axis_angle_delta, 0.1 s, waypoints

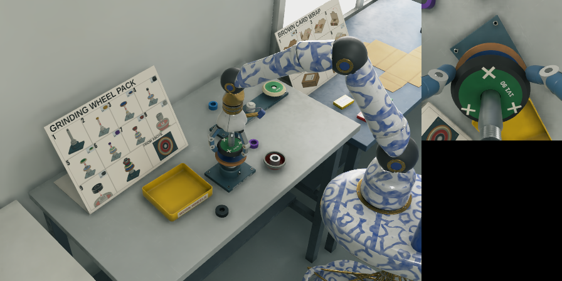R 536 25 978, 0 0 -100, -6 100 0, 85, tips 0 -52 146, 43 25 147, -43 25 147. Base. Camera 155 1184 2140, 26 -68 -68, -93 -36 0

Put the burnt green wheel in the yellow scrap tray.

position: 0.0 0.0 2.5; rotation: -0.28 -0.96 0.04 0.1; gripper: 7.0; thumb: 0.0 0.8 -0.1; index: -1.4 -0.7 -0.2; middle: 1.3 -0.8 -0.2
base: 0.0 0.0 0.0
